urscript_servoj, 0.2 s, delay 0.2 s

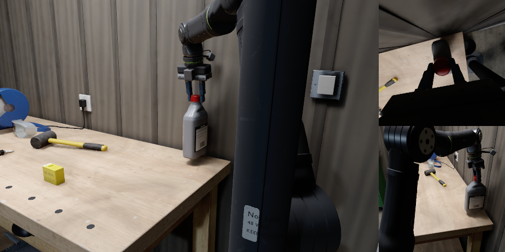R joints -46 29 65 -9 78 47, 463 418 243, 21 0 -98, 2 -100 0, 38. Camera -386 -56 394, 83 49 -25, 51 -86 2
servoj([-0.8110, 0.5128, 1.1311, -0.1519, 1.3557, 0.8162])
rq_move(166)

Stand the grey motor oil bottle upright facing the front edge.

servoj([-0.8115, 0.5094, 1.1208, -0.1528, 1.3678, 0.8150])
rq_move(255)
